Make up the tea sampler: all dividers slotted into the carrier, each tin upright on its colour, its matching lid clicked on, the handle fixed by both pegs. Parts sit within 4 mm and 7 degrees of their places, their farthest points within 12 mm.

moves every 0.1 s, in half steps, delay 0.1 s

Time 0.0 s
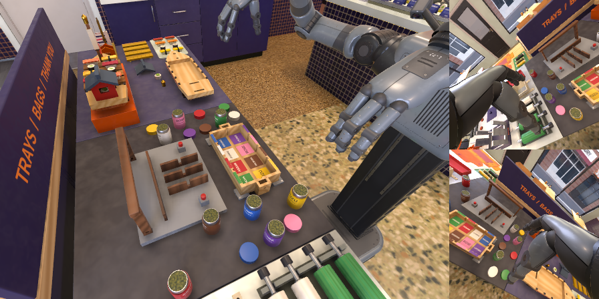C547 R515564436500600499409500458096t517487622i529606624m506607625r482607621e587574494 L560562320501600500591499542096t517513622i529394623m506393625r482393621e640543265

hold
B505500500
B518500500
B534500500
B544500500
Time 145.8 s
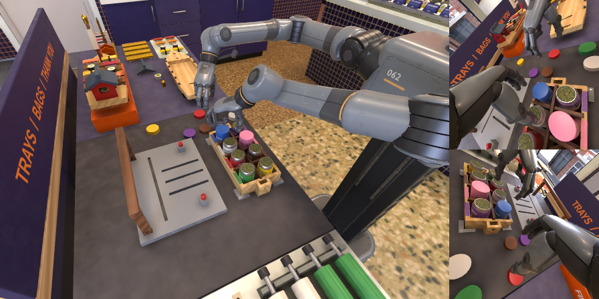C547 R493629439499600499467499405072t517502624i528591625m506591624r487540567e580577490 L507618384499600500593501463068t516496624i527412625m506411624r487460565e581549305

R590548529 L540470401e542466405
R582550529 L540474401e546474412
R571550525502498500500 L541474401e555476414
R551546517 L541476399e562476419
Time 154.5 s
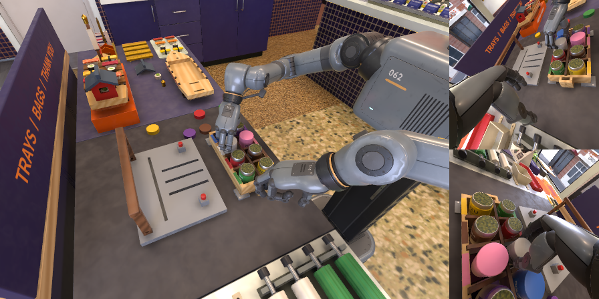C547 R507634385499600499466499406041t517513623i526572624m506571623r486543556e570608473 L535608317500600500593500462068t516496624i527412625m506411624r487460566e630540257

R499500504
R498490502
R500482502
hold
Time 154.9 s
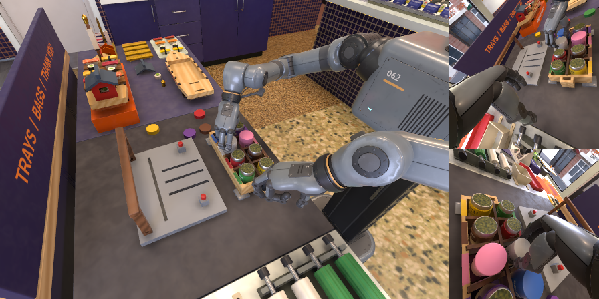C547 R507632385501600500466500406041t515514623i526572625m506572624r486543556e569607473 L534608316501600500593499462068t516496624i527412625m506411624r487460566e630540257

R502492500
hold
hold
R500500500
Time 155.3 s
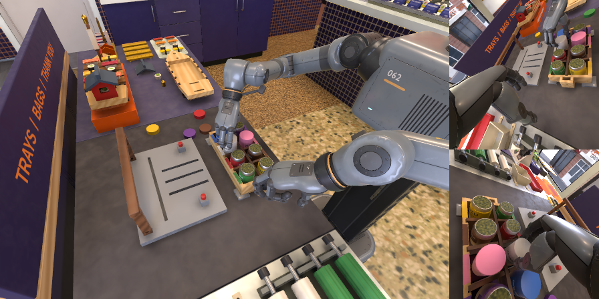C547 R507632385501600500466501406041t515514623i526572625m506572624r486543556e569607473 L534608316501600500593499462068t516496624i527412625m506411624r487460566e630540257

hold
hold
hold
R500506500t506541488i498478494m500481493
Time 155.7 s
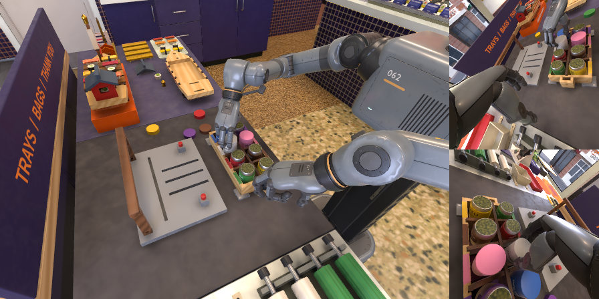C547 R507632385501600500466500406041t515514623i526572625m506572624r486543556e569607473 L534608316501600500593499462068t516496624i527412625m506411624r487460566e630540257

R498514500t505534492i498482495m500485495r500500499
R498516500t505526495i499486497m500488497r500501499
R500514500t503518498i499490498m500492498
Rt502515499i499492499m500494499
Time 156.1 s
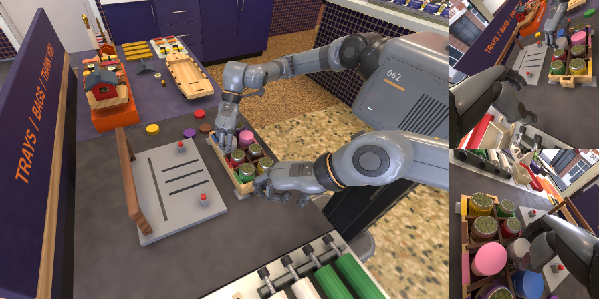C547 R507634385500600500466500406042t518513623i526572625m506571624r486544555e570608473 L535608317501600500593499462068t516496624i527412625m506411624r487460566e630540257

R500508500t501510499i499494499m500497499
Rt501507500i500497500m500499500r500499501
Rr500498503
Rr500498504
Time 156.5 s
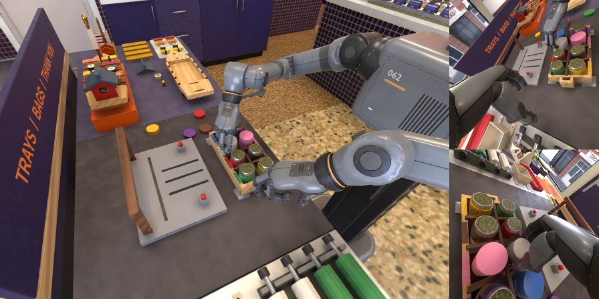C547 R507634385500600500466500406044t518511624i526572625m506571624r487542557e570608473 L535608317501600500593499462068t516496624i527412625m506411624r487460566e630540257

hold
Rt500506500m500499500
R500504500t500502500i500499500r500500499
R500502500t500499500i500501500m500501500
Rt500499500
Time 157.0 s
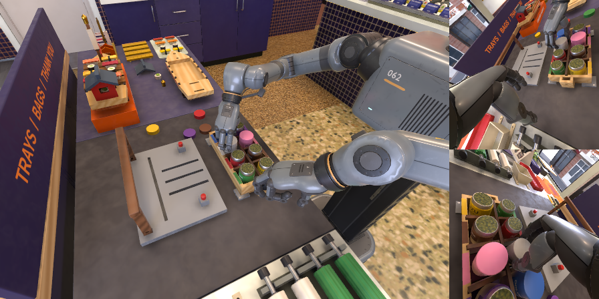C547 R507634385500600500466500406046t518510624i526572625m506572624r487542559e570608473 L535608317501600500593499462068t516496624i527412625m506411624r487460566e630540257

R500498500t500498500i500502500m500502500
R500480500t500498500i500503500m500503500
R498456502t500495500i501507500m500508500r500500501
R494434510t500491499i501515499m500514500r500499504
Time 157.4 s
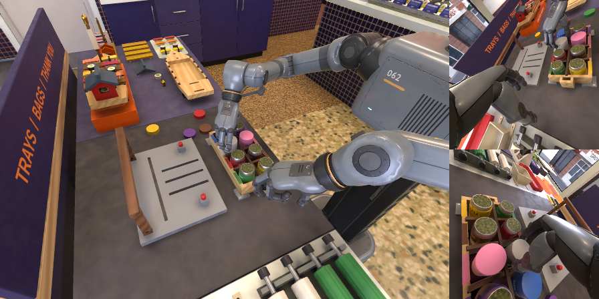C547 R506630385501600500466501406052t517507624i526576625m506576624r487542558e569606473 L534608317501600500593499462068t516496624i527412625m506411624r487460566e630540257

R490424519500498500500t500491499i501516499m500516500r500499505
R484438528500490500500t499495500r500499506
R479460535500480500500t499500500i500505500r500500505
R475480536500470498500t500503500
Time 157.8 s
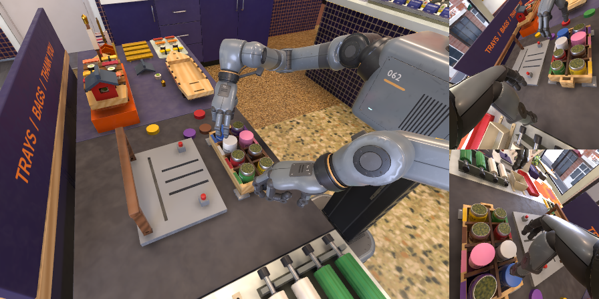C547 R502616392500600500477500403075t517500623i528592625m506591624r487540565e565601474 L535608316501600500593499462068t516496624i527412625m506411624r487460566e630540257

R475492536500464498500r500500502
R476500538500462500500t500501500
R475506543500462500500
R472512547500462500500
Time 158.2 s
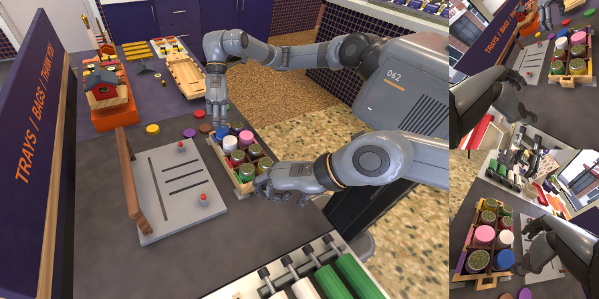C547 R497616400501600500502500400073t517502623i528592625m506591624r487540567e561599472 L534608316501600500593499462068t516496624i527412625m506411624r487460566e630540257

R468518550500462500500
R470522548500462500500
R471524545498462500500
R472528541500462500500
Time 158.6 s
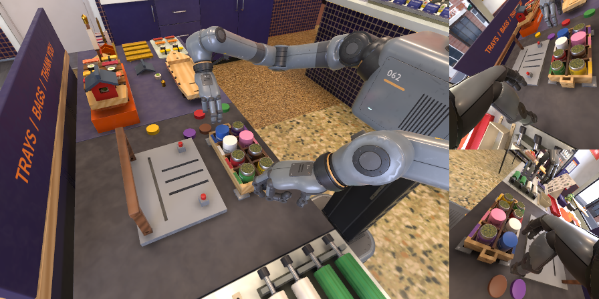C547 R491621410501600499530499405073t517502623i528592625m506591624r487540567e556597468 L534608317501600500593499462068t516496624i527412625m506411624r487460566e630540257

R475530536500464500500e474474485
R477532534500466502500e475466491
R479538533500470502500e479470490
R480554531500482500500e486478493
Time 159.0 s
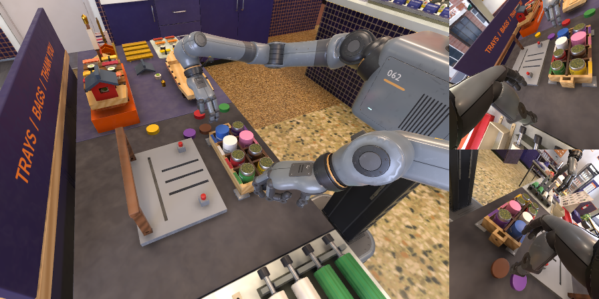C547 R485629418501600499554499416073t517502623i528592625m506591624r487540567e551592465 L534608316501600500593499462068t516496624i527412625m506411624r487460566e630540257

R482568529e492494493
R488566521
R494550510500500502500
R498532502
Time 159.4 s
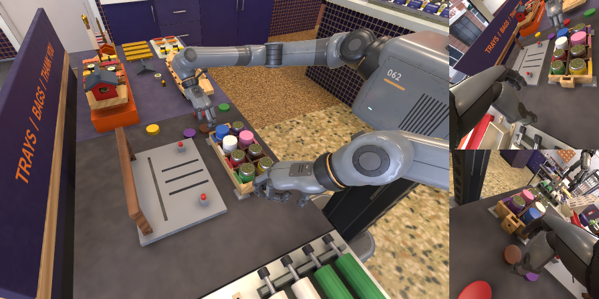C547 R482643423501600499556499417073t517502623i528592625m506591624r487540567e550592463 L534608317501600500593499462068t516496624i527412625m506411624r487460566e630540257

R500516500
hold
hold
hold
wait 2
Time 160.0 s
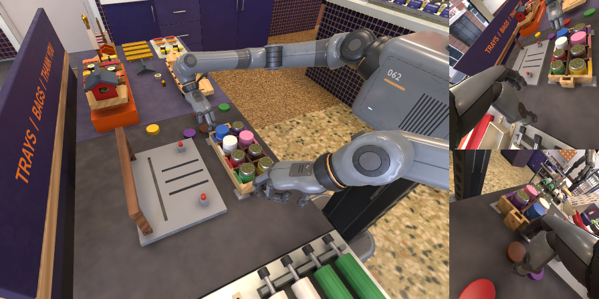C547 R482644423500600500556500417073t517502623i528592625m506591624r487540567e550593463 L534608317501600500593499462068t516496624i527412625m506411624r487460566e630540257

R500514500t500506500i500495500m500495500
R500530500502500500500
R500534500t500506500i500495500m500495500
R500528500t500506500i500495500m500495500
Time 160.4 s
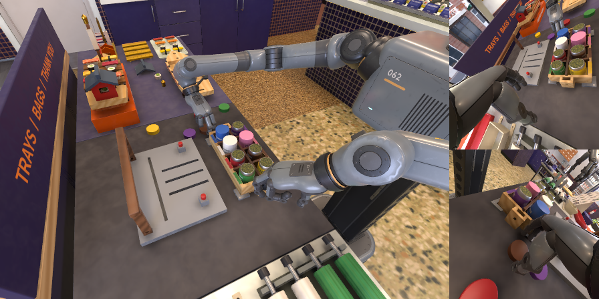C547 R482649423500600500556500417063t517507623i527587625m506587624r487540567e550595462 L534608317501600500593499462068t516496624i527412625m506411624r487460566e630540257

R500518500t500505500i500495500m500495500
Rt500505500i500495500m500495500
Rt500505500i500495500m500495500
Ri500495500m500495500
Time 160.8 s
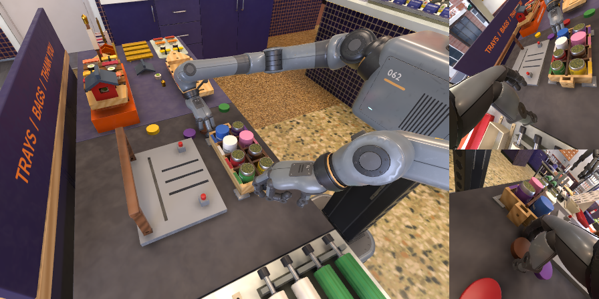C547 R482651423500600501556500417051t517513623i527581625m506580624r487540567e550596461 L535608316501600500593499462068t516496624i527412625m506411624r487460566e630540257

Rt500504500i500495500m500495500
Rt500504500i500495500m500496500
Rt500504500i500495500m500496500
Rt500499500i500498500m500501500
Rt501516498i499493499m500493499r500500499
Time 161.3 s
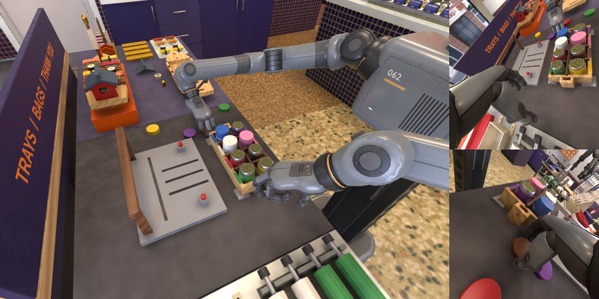C547 R482651423500600500556500417046t517514624i526577625m506577624r487540567e550596461 L534608316501600500593499462068t516496624i527412625m506411624r487460566e630540257

Rt503533492i499485497m500486496r500500497
R500496500t504545485i498478495m500479493
R502476500r500500497
R503450497t505544484i498475494m500476492r500500497
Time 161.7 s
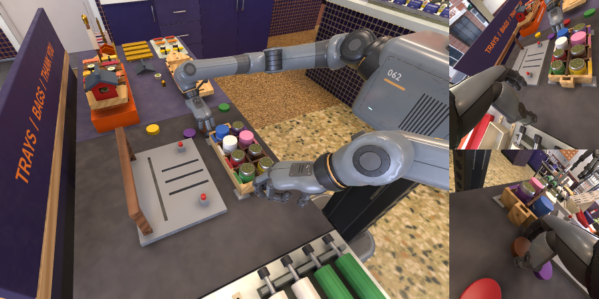C547 R482649423500600500556500417042t515518623i526576625m506576624r487540564e550595462 L534608317501600500593499462068t516496624i527412625m506411624r487460566e630540257

R508422492r500500497
R517404484r500500497
R530408471500496500500e508468525
R542420460500490500500t508545483i498477494m500478492r500500497
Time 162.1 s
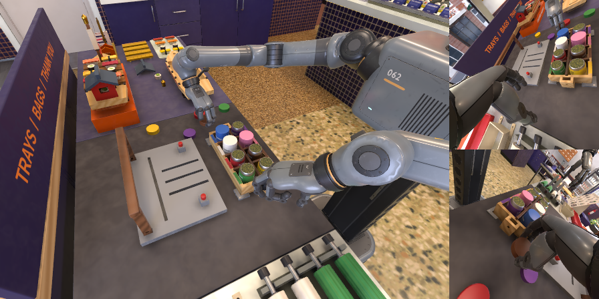C547 R486631419500600501557501418041t515517624i526575625m506575624r487540560e551589466 L534608317501600500593499462068t516496624i527412625m506411624r487460566e630540257

R552436449500478500500e501470514
R561454441500468498500e497472507
R567470434500466498500r500501499e493486497
R572482429500466498500e493482497
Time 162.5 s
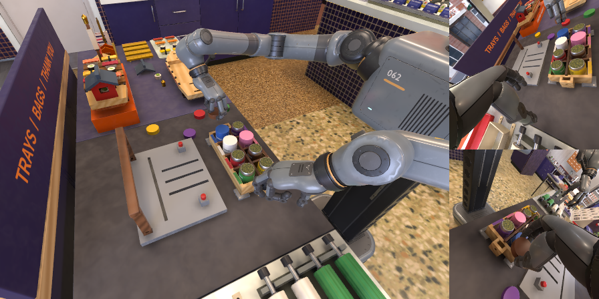C547 R499620407500600501572501431041t516517624i526576625m506575624r487541558e551584468 L534608317501600500593499462068t516496624i527412625m506411624r487460566e630540257

R578494425500466498500e490488492
R578500425498466498500r500501499e488506484
R573508431498464498500
R566510436498464498500e481512471
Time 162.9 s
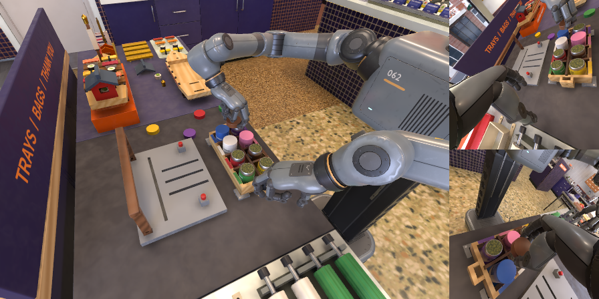C547 R516620391500600500588500453041t516517624i526576625m506575624r487542557e549584465 L535608317501600500593499462068t516496624i527412625m506411624r487460566e630540257

R559516442500472498500e483498477
R552524449500482500500e487504480
R539530463
R524530478
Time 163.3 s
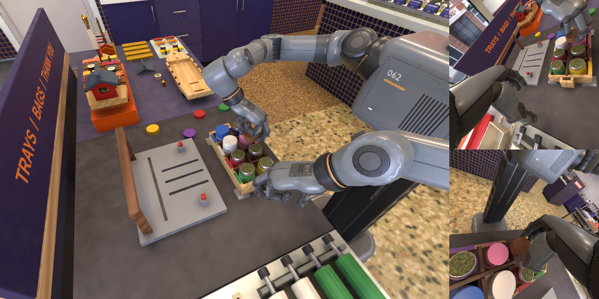C547 R527624380500600501594500467041t516517624i526576625m506575624r487542557e546586460 L534608316501600500593499462068t516496624i527412625m506411624r487460566e630540257

R510524490
R505514495
R502506498
hold
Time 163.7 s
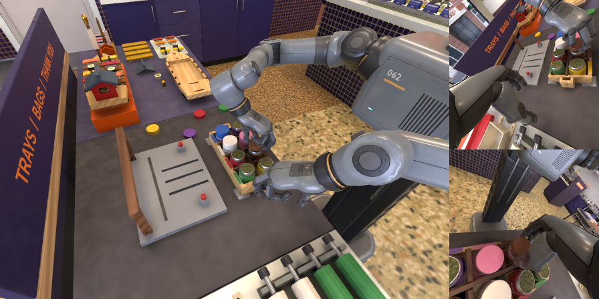C547 R529628378500600500594500467041t516517624i526576625m506575624r487542557e546588460 L534608317501600500593499462068t516496624i527412625m506411624r487460566e630540257

hold
hold
hold
R500512500
R498522502498498498500t508545482i498476493m500477491r500501500
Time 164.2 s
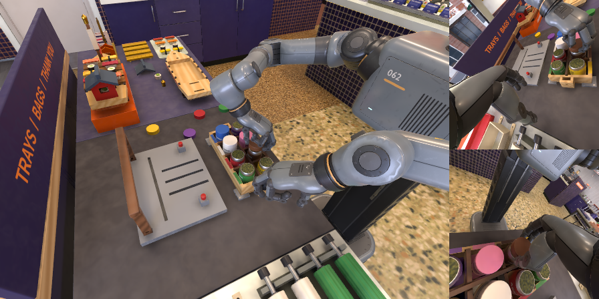C547 R529630378500600500594500467041t516517624i526576625m506575624r487542557e546588460 L534608316501600500593499462068t516496624i527412625m506411624r487460566e630540257

R498526502
R500524500500500500500
R502526500
R502526500
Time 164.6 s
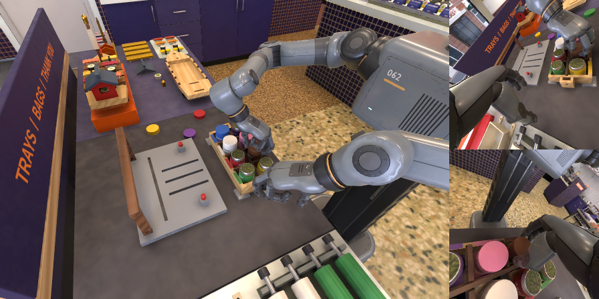C547 R529634378500600499594499467041t519517623i526576624m506574624r486543557e547590460 L535608317501600500593500462068t516496624i527412625m506411624r487460566e630540257

R500530500
R500532502t503546483m500479493
R498532502
R498524502
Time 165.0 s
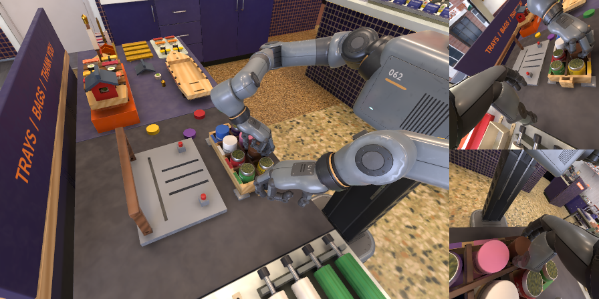C547 R529635378500600499594499467041t519516623i526575624m506573623r486543557e547591460 L535608317500600500593500462068t516496624i527412625m506411624r487460566e630540257

R498508502
R498494500
R498484500
R500478500
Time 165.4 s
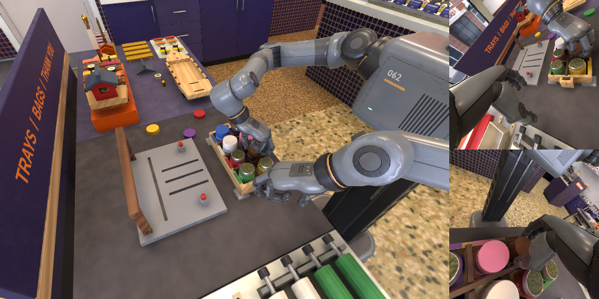C547 R529633378501600499594499467041t516517623i526575624m506575624r486543557e547590460 L534608316501600500593499462068t516496624i527412625m506411624r487460566e630540257

R502484502
R502492502t507546483m500477492
R500498500
hold
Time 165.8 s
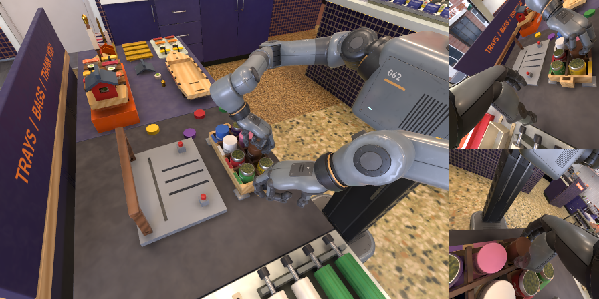C547 R529632378501600499594499467041t516517623i526575624m506575624r486543557e547590460 L535608316501600500593499462068t516496624i527412625m506411624r487460566e630540257

hold
hold
R502508500t507543485i498478495m500479493
R503518497t507537489i498482496m500483494r500500499
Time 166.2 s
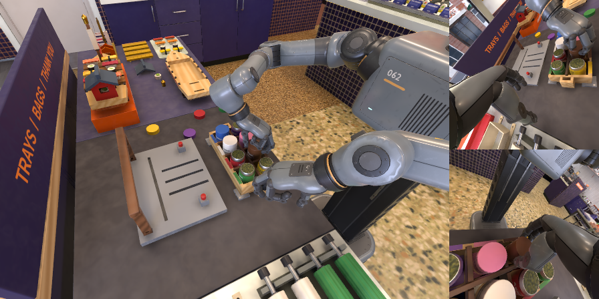C547 R529632378501600499594499467041t516517623i526575624m506575624r486543557e547590460 L534608316501600500593499462068t516496624i527412625m506411624r487460566e630540257

R502522498t506529493i499486497m500486496
R500516498t503521496i499489498m500490497
R500510500t501515498i499492499m500493499
Rt500512498i499494499m500495499
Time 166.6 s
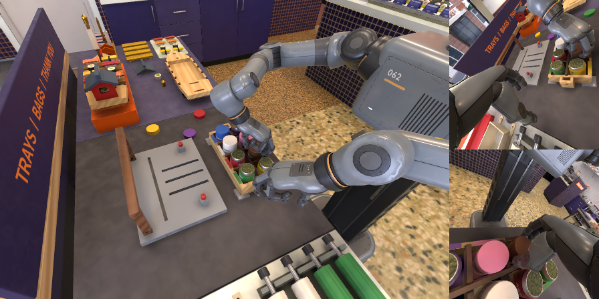C547 R529635378501600499594499467043t519515624i526575624m506574624r486543556e547591460 L535608317501600500593500462068t516496624i527412625m506411624r487460566e630540257

Rt500511499i499495500m500496500
Rt500510499i499496500m500497500
Rt500509500r500500501
Rt500508500i499496500m500497500
Rt500506500i500497500m500498500
R500504498t500502500i500499500m500499500
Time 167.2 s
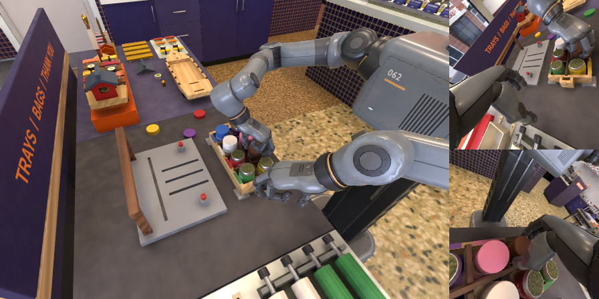C547 R529635378501600499594499467044t519515624i526576625m506575624r486543557e547591460 L535608317501600500593499462068t516496624i527412625m506411624r487460566e630540257

R500502500t500500499i500501500m500501500r500500499
Rt500499500
R500500500t500498500i500502500m500502500
R500486500t500498500i500503500m500503500
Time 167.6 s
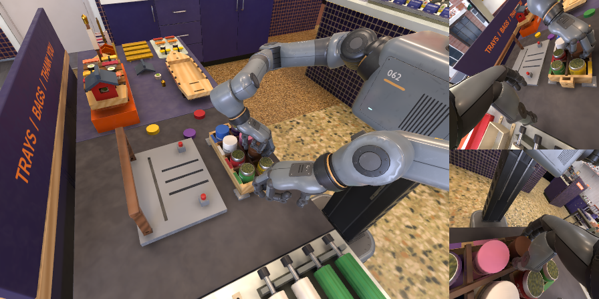C547 R529635378501600499594499467047t519513624i526577625m506576624r486543556e547591460 L534608316501600500593499462068t516496624i527412625m506411624r487460566e630540257

R500470500t500495500i501507500m500507500r500499502
R500460500t499491500i501511500m500512500r500499505
R500456500t498493500r500499505
R500458500r500499505e494480501
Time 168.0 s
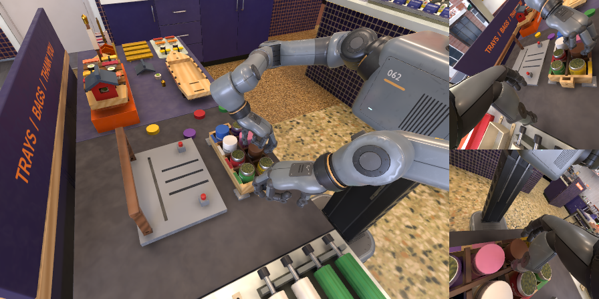C547 R529626378501600499594499467067t518505624i527588625m506588624r487542560e546588460 L534608316501600500593499462068t516496624i527412625m506411624r487460566e630540257

R500468500r500499505e494480501
R500482500r500499505
Rr500499504
hold
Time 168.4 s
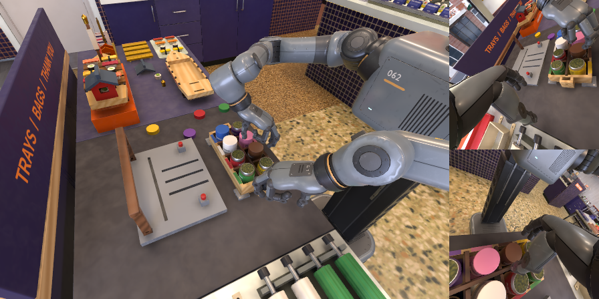C547 R529623378501600499594499467068t517504624i527589625m506589624r487540566e545586460 L534608316501600500593499462068t516496624i527412625m506411624r487460566e630540257

hold
Re501512496
Re506536490
Re509550486
Re509544486
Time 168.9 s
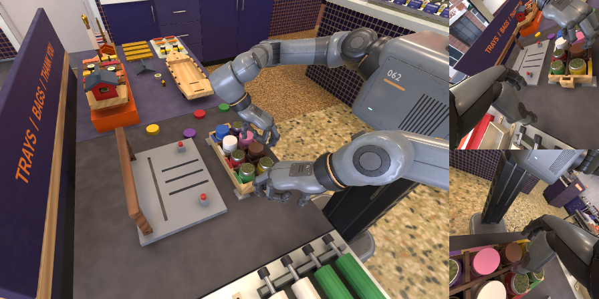C547 R529623378501600499594499467068t517504624i527589625m506589624r487540566e546592458 L534608316501600500593499462068t516496624i527412625m506411624r487460566e630540257

hold
hold
hold
R491480514t500498500i500502500m500503500e494472510
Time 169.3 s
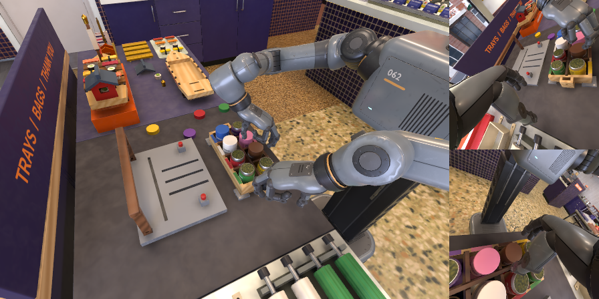C547 R529623378501600499594499467068t517504624i527589625m506589624r487540566e547595457 L534608316501600500593499462068t516496624i527412625m506411624r487460566e630540257

R479462527e493444524
R471468537500508500500e501442533
R467486544500518500500e512460534
R466496542500528500500
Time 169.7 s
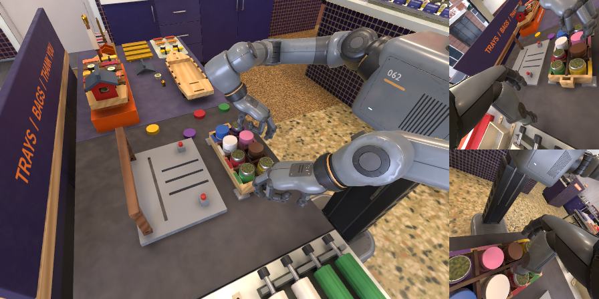C547 R524617384501600500593499463072t517502624i528591625m506591624r487540566e547584463 L534608316501600500593499462068t516496624i527412625m506411624r487460566e630540257

R470502539500534500500
R470506539500538500500
R468506542500538500500
R463508547500538500500
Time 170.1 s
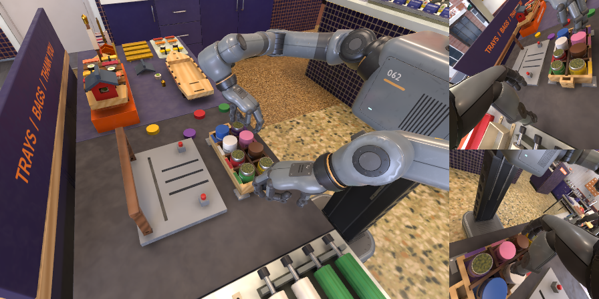C547 R516618394501600499578499437072t517502624i528591625m506591624r487540566e553581472 L534608316501600500593499462068t516496624i527412625m506411624r487460566e630540257

R460512550500538500500
R459514554500538502500
R457516557500536502500
R455516557500536500500
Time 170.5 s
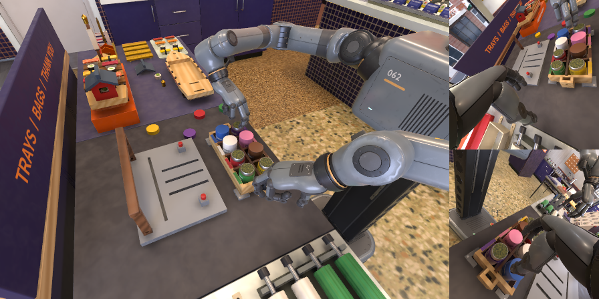C547 R507621406500600499556499417072t517502624i528591625m506591624r487540566e560577478 L534608317501600500593499462068t516496624i527412625m506411624r487460566e630540257

R455516557502538500500
R455518557502538500500
R455518557500536500500
R455516557500536502500
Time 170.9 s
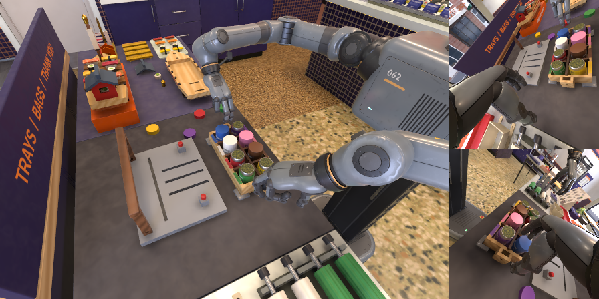C547 R497625419501600499531499405072t517502624i528591625m506591624r487540566e564575481 L534608316501600500593499462068t516496624i527412625m506411624r487460566e630540257

R457518555500538502500
R458518552500538500500
R462518549500538500500
R465518545500536500500
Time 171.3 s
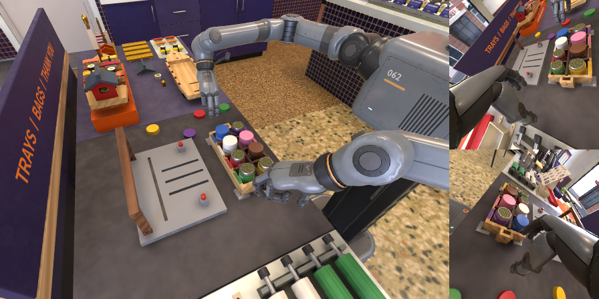C547 R488629429501600499505499400072t517502624i528591625m506591624r487540566e566574483 L534608317501600500593499462068t516496624i527412625m506411624r487460566e630540257

R468518540502536502500
R469518538502538502500
R471522537500536500500
R468530540500526500500
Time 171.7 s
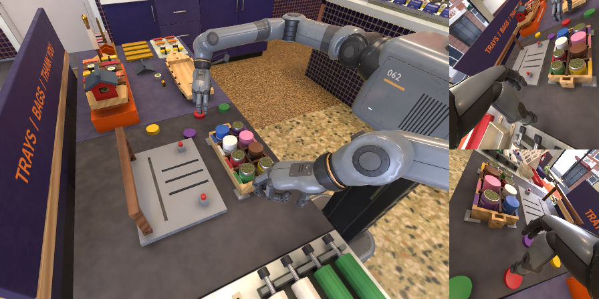C547 R480634439500600500474500403072t517502624i528591625m506591624r487540566e568574485 L534608316501600500593499462068t516496624i527412625m506411624r487460566e630540257

R466538542500514502500
R472542533
R484540520e487524488
R492526510e490512492
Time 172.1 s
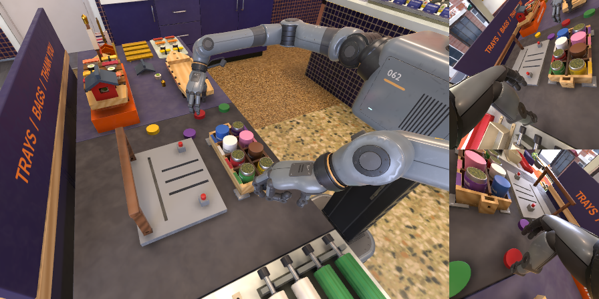C547 R475643447500600499468499405072t517502624i528591625m506591624r487540566e566580482 L534608317501600500593499462068t516496624i527412625m506411624r487460566e630540257

R497512507
R500504502500500500500
hold
R500500500
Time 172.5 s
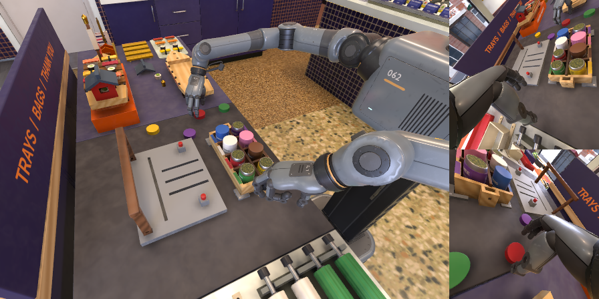C547 R474644447500600499468499405072t517502624i528591625m506591624r487540566e565581482 L534608317501600500593499462068t516496624i527412625m506411624r487460566e630540257

hold
R500500500
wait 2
Re502510500
Re505534497
Re510554492
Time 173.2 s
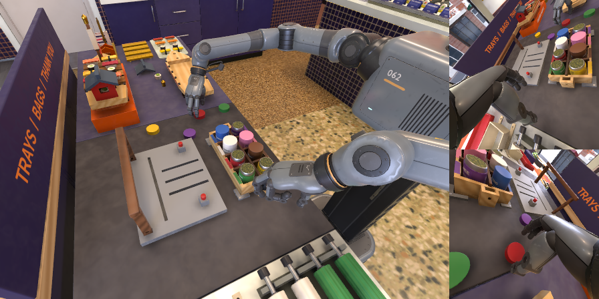C547 R474644447500600500468500405072t517502624i528591625m506591624r487540566e566584481 L534608317501600500593499462068t516496624i527412625m506411624r487460566e630540257

Re507562484
R500502502e503564479
R500502502e502562473
Re499560467
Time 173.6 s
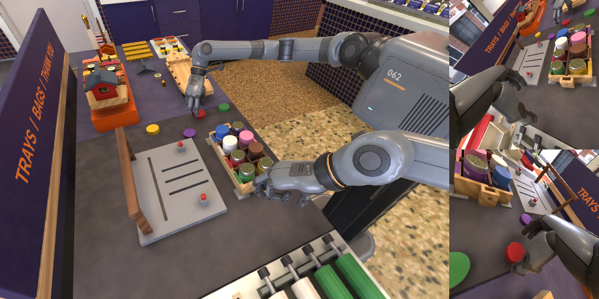C547 R474644447500600499468499405072t517502624i528591625m506591624r487540566e567598477 L534608317501600500593499462068t516496624i527412625m506411624r487460566e630540257

R502500500e496556464
Re497534476
hold
hold
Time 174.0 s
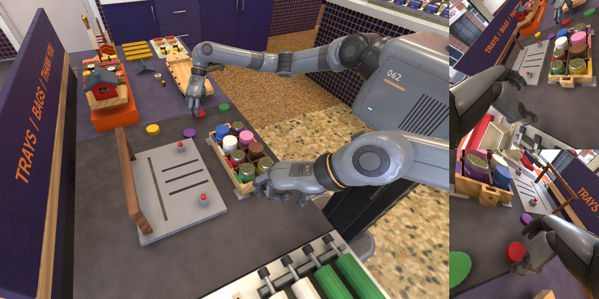C547 R474644447500600499468499405072t517502624i528591625m506591624r487540566e566606472 L534608316501600500593499462068t516496624i527412625m506411624r487460566e630540257

R500516500t500501500i500501500m500499500
R500530500502502498500t500505500i500497500m500495500
R500536500
R498530500500500500500t500505500m500495500
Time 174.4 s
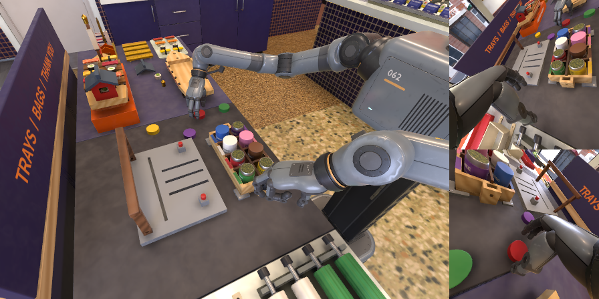C547 R474650447501600500468500405066t517506624i527589625m506588624r487540566e566607471 L534608317501600500593499462068t516496624i527412625m506411624r487460566e630540257

R500516500t500504500i500497500m500495500
Rt500504500i500497500m500495500
Rt500504500i500497500m500495500
R500504500t500504500i500497500m500495500
